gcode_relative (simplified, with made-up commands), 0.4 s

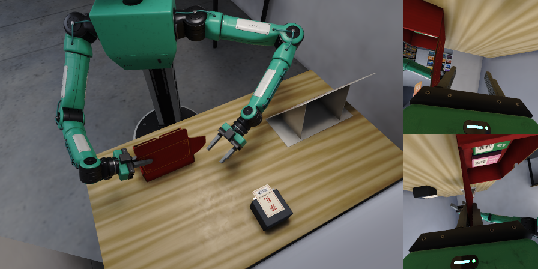R 603 47 965, -39 82 -42, -90 -43 0, 9. L 579 315 948, 56 -71 -43, 78 62 1, 68. Base. Camera 1037 275 1777, -56 -1 -83, 2 100 -3

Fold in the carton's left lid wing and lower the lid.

T1 G91 G1 X0.0 Y0.0 Z0.0 A0.0 B0.0 C0.0 S0.3
T2 G91 G1 X5.6 Y-12.3 Z0.2
